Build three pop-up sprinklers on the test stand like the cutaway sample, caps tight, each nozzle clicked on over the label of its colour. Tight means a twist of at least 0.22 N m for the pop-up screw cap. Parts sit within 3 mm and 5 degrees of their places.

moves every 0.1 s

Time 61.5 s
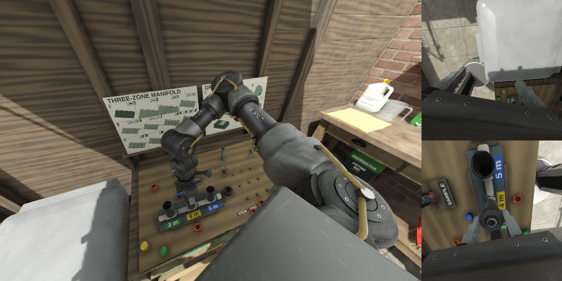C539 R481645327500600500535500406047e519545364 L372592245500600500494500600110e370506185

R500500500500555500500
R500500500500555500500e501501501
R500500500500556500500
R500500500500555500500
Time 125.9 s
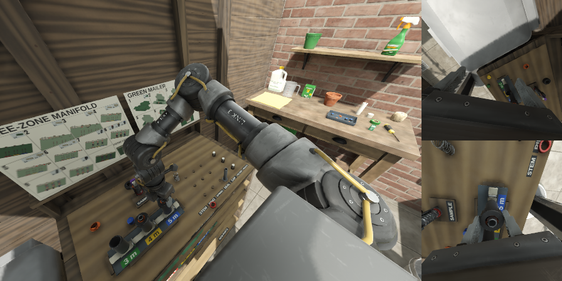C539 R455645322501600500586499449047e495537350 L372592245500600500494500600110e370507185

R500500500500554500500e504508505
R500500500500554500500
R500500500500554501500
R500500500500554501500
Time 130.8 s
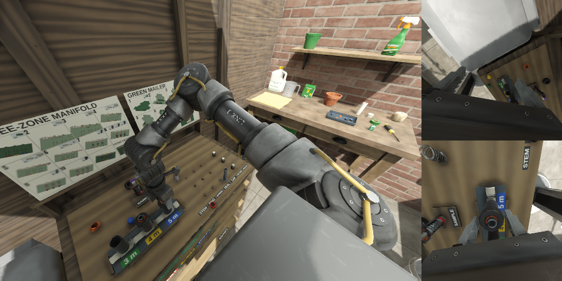C539 R455646322501600500587499451057e494537349 L372592245500600500494500600110e370507185

R500500500500457500500e501501501
R500500500500479500500
hold
hold
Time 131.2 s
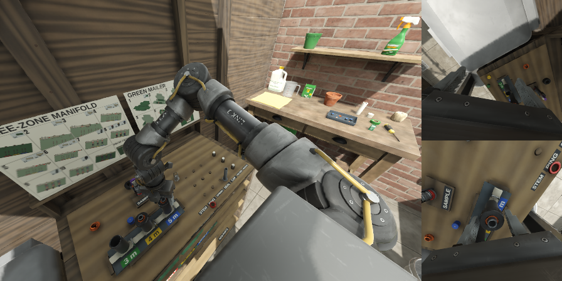C539 R455646322500600500599500488057e494537349 L372592245500600500494500600110e370507185

hold
R500500500500500500486
hold
hold
hold
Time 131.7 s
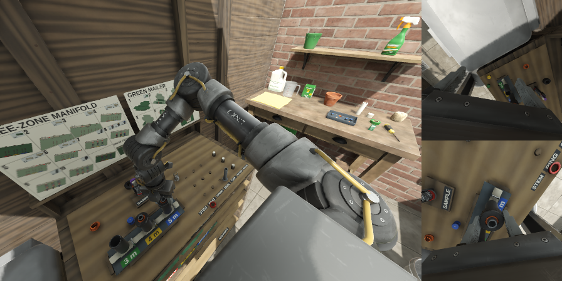C539 R455646322501600500599499488047e494537349 L372592245500600500494500600110e370507185

hold
hold
R500499500500512500494
R500500500500533500500
R500500500500549500500
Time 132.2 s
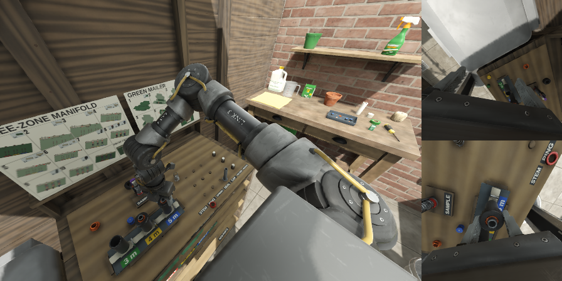C539 R455646322501600500594499467047e495538350 L373592245500600500494500600110e370507185

R500500500500554501500
R500500500500554501500
R500500500500553500500
R500500500500554500500e502508503
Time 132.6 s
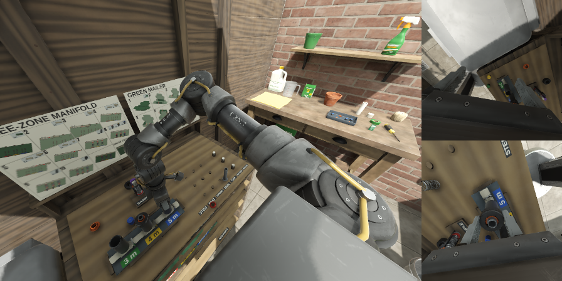C539 R455646322500600499543499410047e497543353 L372592245500600500494500600110e370507185

R500500500500554500500
R500500500500554500500
R500500500501555500500
R500500500501554500500e502506502
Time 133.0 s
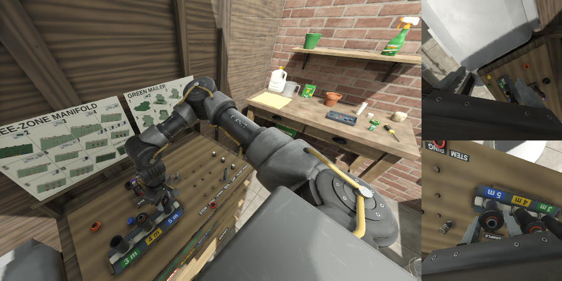C539 R455646322500600500464499407047e498547354 L372592245500600500494500600110e370507185

R500500501500553500500
R500500501500554500500
R500500501500554500500
R500500501500554500500
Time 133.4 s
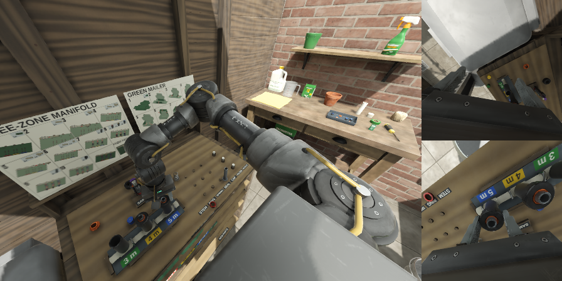C539 R455645322499600500408499460047e499550355 L372591245500600500494500600110e370507185

R500500501500554500500e500506500
R500500501500554500500e498499498
R500500501500555500500e498493498
R501500501500555500500
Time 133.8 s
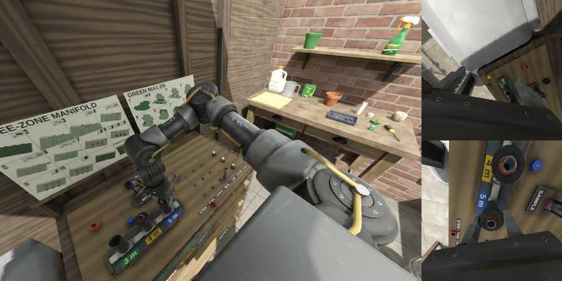C539 R455646322499600500408499538047e499551355 L372592245500600500494500600110e370507185

R501500501500554499500
R501500501500554499500e499499500
R501500501500554500500e498493498
R501500501500542500500
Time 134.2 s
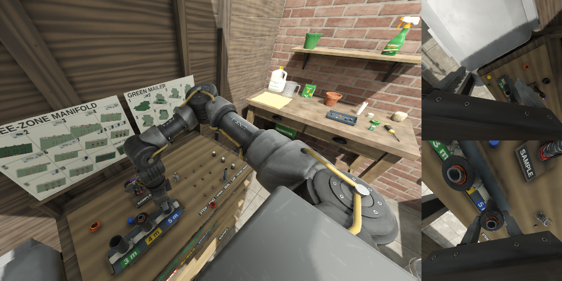C539 R455646322500600501463499593047e499551355 L372592246500600500494500600110e370507185

R501500500500521500500
hold
hold
hold
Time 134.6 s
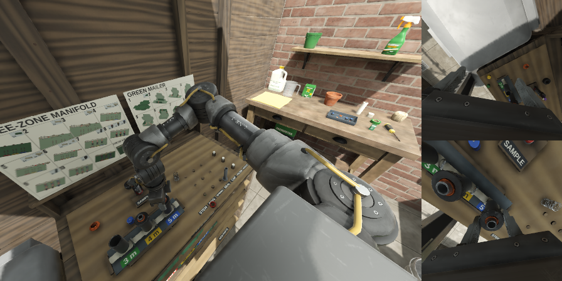C539 R455645322500600501481499598047e499551355 L373591245500600500494500600110e371506185

R501500500500499500510
hold
hold
hold
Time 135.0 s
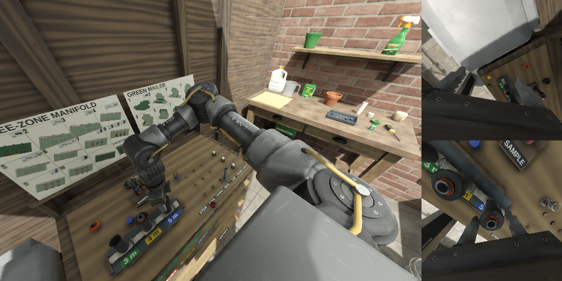C539 R455645322500600501480499598057e499551355 L372591245500600500494500600110e370506185

hold
hold
R500500500500489500500
R500500500500468500500
R500500500500453500500
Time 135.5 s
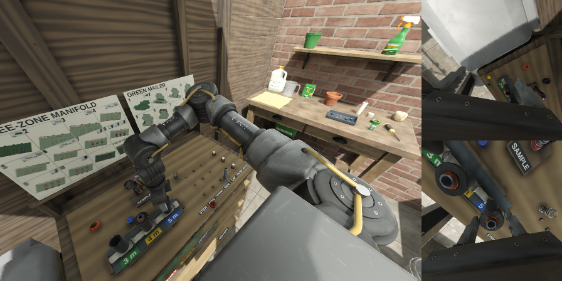C539 R455645322500600501460499592057e499550355 L372591245500600500494500600110e370506185

R500499500500448500500e497490497
R500499500500448500500
R500500500500447500500
R501501500500447499500
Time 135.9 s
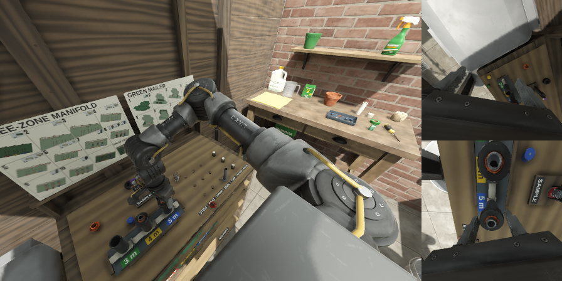C539 R455646322499600500408499539057e498547354 L372592245500600500494500600110e370507185

R500500500500447500500e496488496
R500499500500448500500
R500499500500448500500
R500500500500447500500
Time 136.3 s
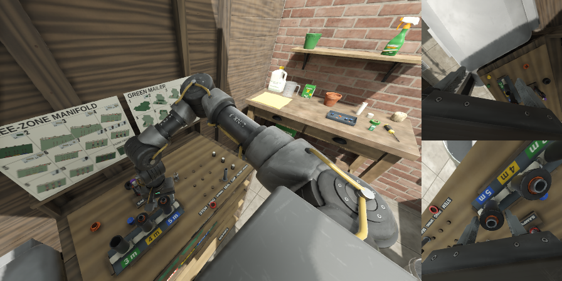C539 R455647322500600500407500463057e497544353 L372592245500600500494500600110e370507185

R500500500500447500500
R501500500500447500500e497492496
R501500500500448500500
R500499500500448500500e497489495
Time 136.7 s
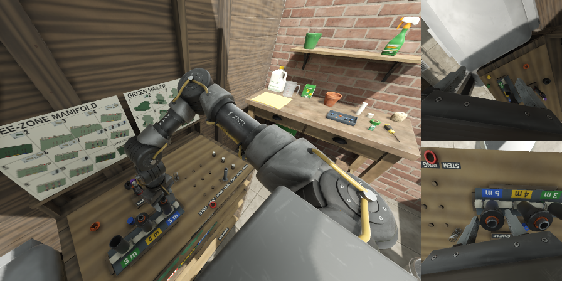C539 R455646322500600500460500408057e495540351 L372592245500600500494500600110e370507185

R500500500500448500500
R500500500500448500500
R500500500499447500500
R500499500500447500500e500498500
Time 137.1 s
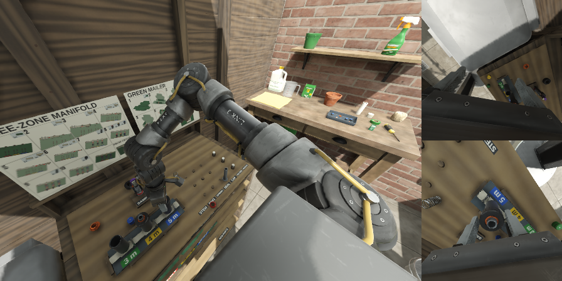C539 R455646322500600500536500407057e494537349 L372592245500600500494500600110e370507185

R500499500500448500500
R501500500500448500500
R500500500500447500500e501502501
R500500500500448500500
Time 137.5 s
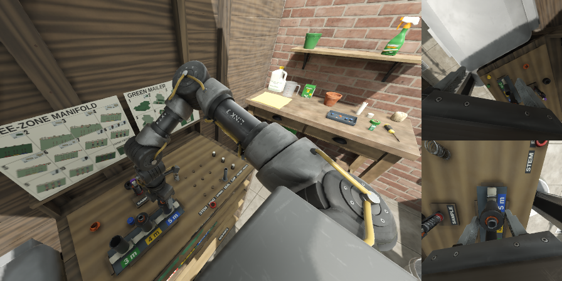C539 R455646322500600500591500459057e494536349 L372592245500600500494500600110e370507185

R500500500500448500500
R500499500500447500500
R501500500500447500500
R500500500500460500500
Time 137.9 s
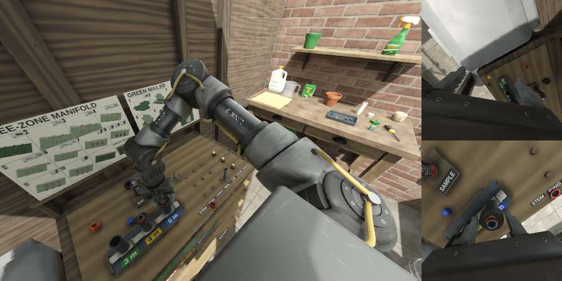C539 R455646322500600500594500534057e493534347 L372592245500600500494500600110e370507185

R500500500500480500500
R500500500
hold
hold
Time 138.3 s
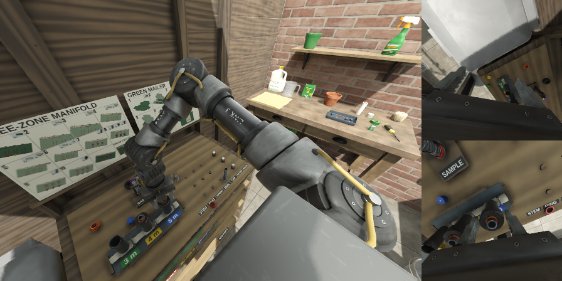C539 R455646322500600500586500550057e493533347 L372592245500600500494500600110e370507185

R500500500500500500480
hold
hold
hold
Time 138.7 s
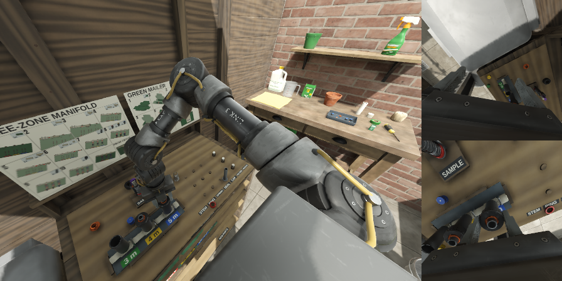C539 R455646322500600500586500550047e493534347 L372592245500600500494500600110e370507185

R501500500500513500500
R501500500500535500500
R501500500500550500500e502507504
R501500500500554500500
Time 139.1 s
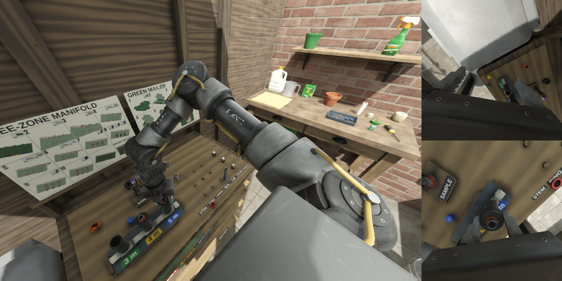C539 R455646322500600500600500500047e494536348 L373592245500600500494500600110e370507185

R500500500500556500500
R500500500500557500500
R500500500500556500500
R500500500500555500500e503509504
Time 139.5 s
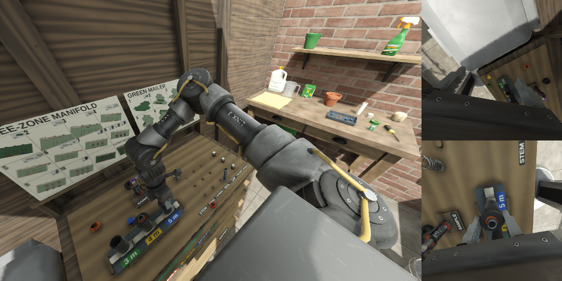C539 R455647322500600500567500426047e495540351 L372592245500600500494500600110e370507185

R500500500500555500500
R500500500500556500500
R500500500500557500500e503508503
R500500500500556500500
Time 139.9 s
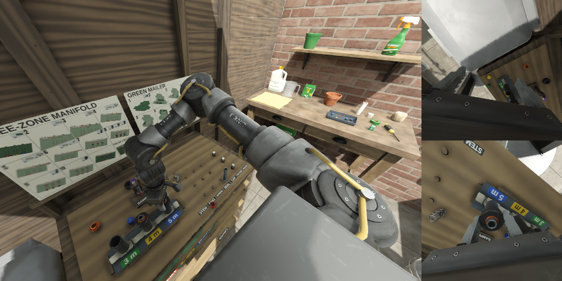C539 R455646322500600500492500400047e497543353 L372592245500600500494500600110e370506185

R500500500500556500500
R500500500500556500500
R500500500500556500500e503507504
R500500500500556501500
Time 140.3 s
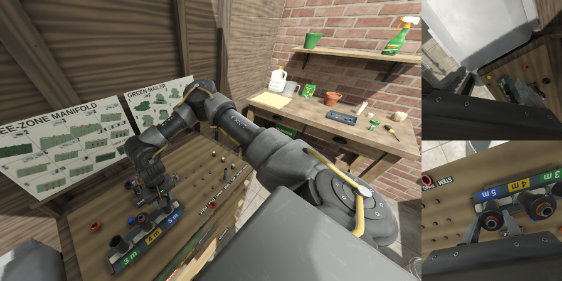C539 R455647322500600500421500439047e498548354 L372592246500600500494500600110e370507185

R500500501500556501500
R500500501500556500500
R500500501500555500500e503507503
R500500501500556500500
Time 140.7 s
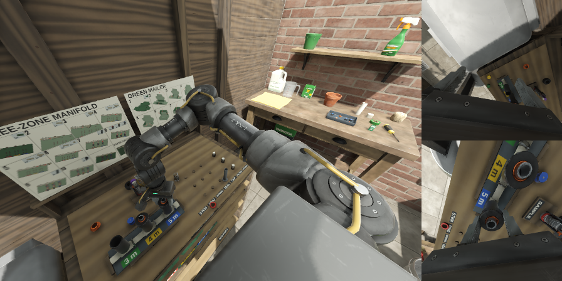C539 R455647322500600500401500517047e499553355 L372593245500600500494500600110e370507185

R500500501500556500500e501501501
R500500501500556500500e500495500
R500500501501556500500
R501500501501555500500e501503501
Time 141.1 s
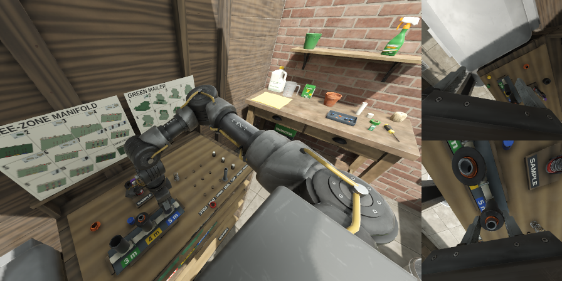C539 R455647322500600500445500584047e499553355 L373592245500600500494500600110e370507185

R501500501501549500500e498495498
R501500500501536500500
R501500500501522500500e499496500
R501500500500510500500
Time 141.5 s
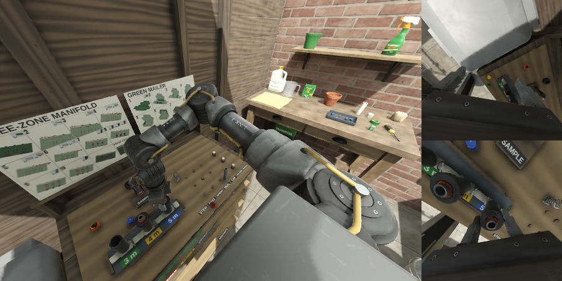C539 R455647322500600500487500599047e499552355 L372592246500600500494500600110e370507185

hold
hold
hold
R501500501500502500511
hold
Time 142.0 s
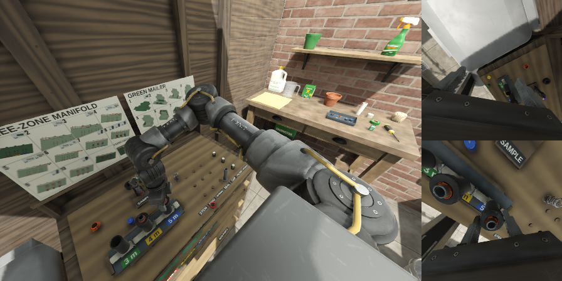C539 R455647322500600500488500599048e499552355 L373593245500600500494500600110e370507185

hold
hold
R500497499
R500492499
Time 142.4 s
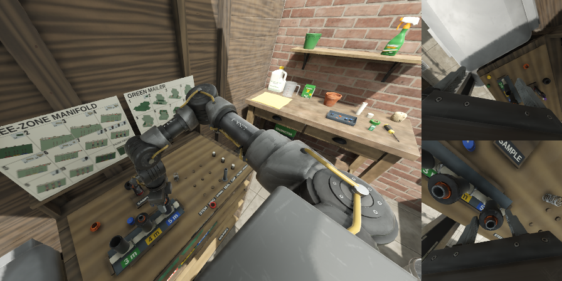C539 R455647322500600500489500599058e499552355 L372592245500600500494500600110e370507185

R500485500
R500478500e502478498
R504477505500500500473e506476500
R512481514e516481506
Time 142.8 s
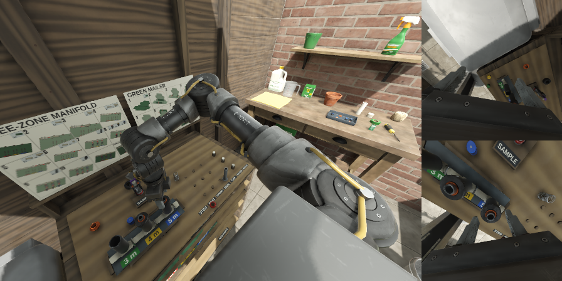C539 R456638323500600500489500599058e501543355 L373592245500600500494500600110e370507185

R522489525
R531497536
R536502543
R538506544
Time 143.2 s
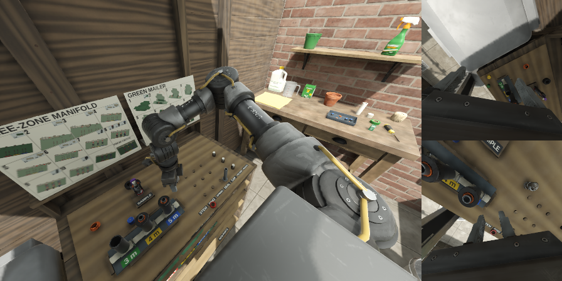C539 R468636337500600500489500599031e517541362 L372592245500600500494500600110e370507185

R537507543e545504514
R536508542e544502511
R536508542
R536509542
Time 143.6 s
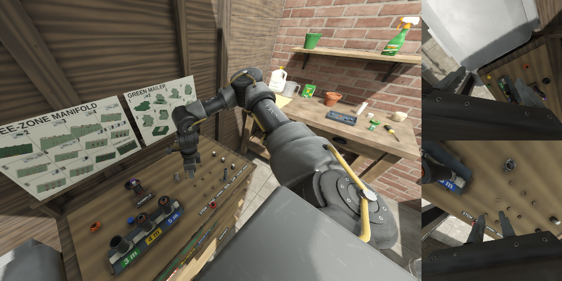C539 R483639355500600500489500599031e537543368 L372592245500600500494500600110e370507185

R536510543
R536510542
R536510542e532503500
R535510542
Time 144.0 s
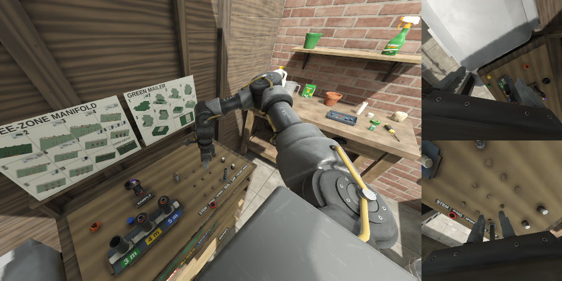C539 R499644373500600500489500599031e553546369 L372592245500600500494500600110e370507185

R535511542
R535512542
R535514541e520515499
R535516540
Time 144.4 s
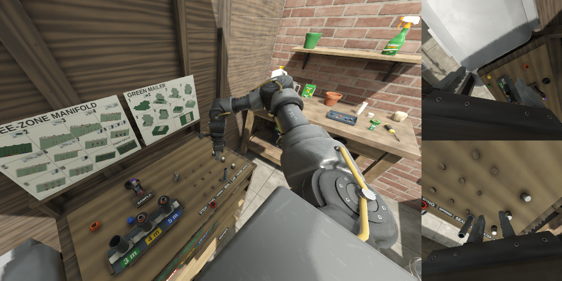C539 R514648391500600500489500599031e563550368 L372591245500600500494500600110e370507185

R530517534
R520516524
R510512513
hold
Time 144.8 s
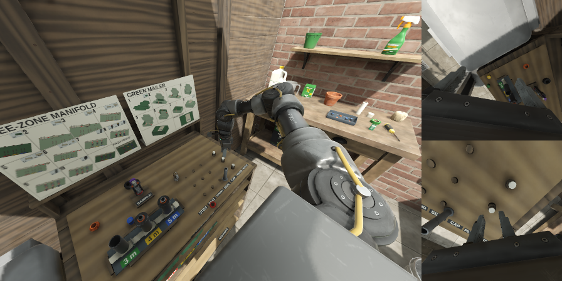C539 R524655402500600499489501599031e564555368 L372591245500600500494500600110e370507185

hold
R499499500501500500500
hold
hold
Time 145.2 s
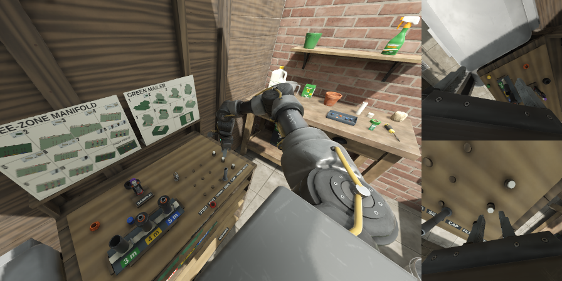C539 R524655403500600500489500599031e565555368 L372591245500600500494500600110e370507185

R499509498
R498518497
R498522498
R499519500
